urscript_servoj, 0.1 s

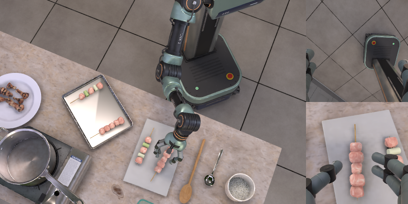R joints 40 31 83 0 -103 125, 607 -547 86, 25 -48 -84, -79 -61 11, 45, tips 0 -32 146, 12 31 147, -12 31 147. L joints 13 122 139 -58 77 -49, 314 326 204, 0 0 -100, 0 -100 0, 126, tips 0 75 145, 12 -74 147, -12 -74 147. Torso joints 627. Camera 858 -697 1585, -31 12 -94, 36 93 0
servoj([0.6942, 0.5326, 1.4438, 0.0010, -1.7930, 2.1832]) # right
rq_move(163) # right
set_thumb([0.000, -0.032, 0.146]) # right
set_index([0.012, 0.031, 0.147]) # right
set_middle([-0.012, 0.031, 0.147]) # right
servoj([0.2304, 2.1235, 2.4186, -1.0195, 1.3361, -0.8559]) # left
rq_move(0) # left
set_thumb([0.000, 0.075, 0.145]) # left
set_index([0.012, -0.074, 0.147]) # left
set_middle([-0.012, -0.074, 0.147]) # left
set_torso([0.627])

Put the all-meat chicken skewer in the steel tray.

servoj([0.6160, 0.5346, 1.4530, 0.0195, -1.7305, 2.2263]) # right
rq_move(165) # right
set_thumb([0.000, -0.030, 0.146]) # right
set_index([0.012, 0.029, 0.147]) # right
set_middle([-0.012, 0.029, 0.147]) # right
servoj([0.2298, 2.1219, 2.4180, -1.0210, 1.3371, -0.8556]) # left
